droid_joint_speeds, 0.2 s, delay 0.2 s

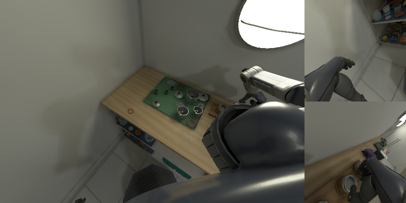R joints 96 92 -116 69 64 -77 108, 213 -723 948, -4 2 -100, -59 -80 1, 19, tips 17 23 107, 17 70 108, 6 43 75, -10 40 66, -22 39 60. L joints -35 -54 21 75 13 9 19, 139 363 634, 0 0 -100, -100 -10 0, 96, tips 15 12 123, 21 -106 124, 4 -106 125, -13 -107 122, -28 -104 102. Torso joints 639. Base. Camera 98 -32 1492, 55 -25 -80, -41 -91 0

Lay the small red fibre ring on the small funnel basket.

[-0.25, 0.01, -0.04, 0.35, -0.19, 0.13, 0.03, 0.91, -0.003, -0.012, -0.002, 0.002, -0.012, 0.002, 0.000, 0.000, 0.000, 0.000, 0.000, 0.000, 0.000, 0.000, 0.000, 0.00, 0.00, 0.00, 0.00, 0.00, 0.00, 0.00, 0.00, 0.000, 0.000, 0.000, 0.000, 0.000, 0.000, 0.000, 0.000, 0.000, 0.000, 0.000, 0.000, 0.000, 0.000, 0.000, 0.001, 0.000, 0.000, 0.00]
